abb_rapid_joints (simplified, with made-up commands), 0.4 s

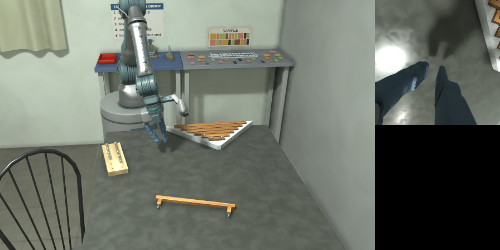R joints 12 22 119 21 38 -4, 499 -47 828, 9 20 -98, 41 88 22, 19. Torso joints 51. Base. Camera 1700 -596 1584, -77 43 -46, 48 88 0
MoveAbsJ [12.3,21.9,119.2,20.7,37.8,-3.6], v10, fine, tool0;
g_MoveTo 18.9;
Set_torso [50.8];
Set_base [0.0,0.0,0.0];

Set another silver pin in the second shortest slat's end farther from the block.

MoveAbsJ [24.9,26.9,112.2,20.4,42.5,-15.3], v300, fine, tool0;
Set_base [0.0,-0.1,0.0];
